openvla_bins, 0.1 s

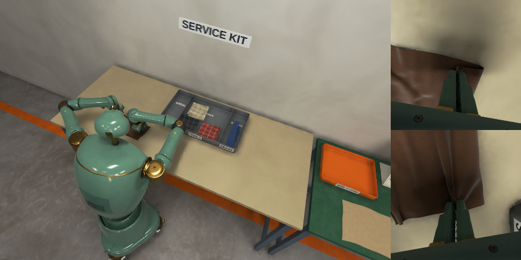R -365 -7 1579, 6 41 91, 41 -84 35, 4. L -541 -90 1630, 3 44 90, 42 -82 39, 3. Base. Camera 1287, 7 -62 -78

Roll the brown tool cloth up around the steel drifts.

128 130 130 129 128 128 14 128 130 130 128 128 128 12 128 128 128
